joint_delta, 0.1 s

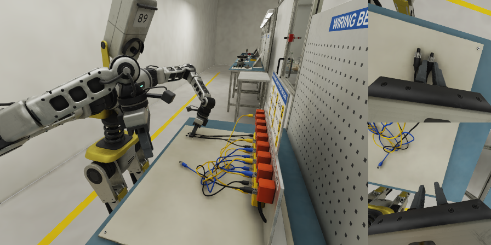R joints 100 88 -71 125 104 -102 14, 328 -348 262, 18 7 -98, 42 -91 1, 24. L joints 95 65 -123 116 -83 78 47, 283 294 15, -38 -1 -92, -2 100 0, 14. Torso joints 442. Base. Camera 553 -764 530, -27 88 -38, 95 30 0

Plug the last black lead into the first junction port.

L493486501480521511490486 B500500500
